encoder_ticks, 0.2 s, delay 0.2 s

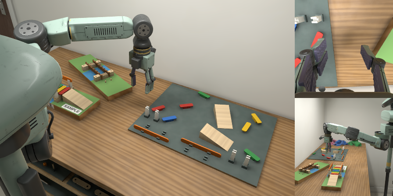R joints -42 109 86 99 71 91 -48, 723 -80 111, 0 1 -100, 16 99 1, 64. Torso joints 619. Base. Camera -66 -453 693, 74 32 -60, 41 -91 2
1565,3291,3024,3171,2851,3087,1499,64,619,0,0,2048

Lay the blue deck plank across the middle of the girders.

1611,3290,3018,3182,2848,3086,1240,64,618,0,0,2048
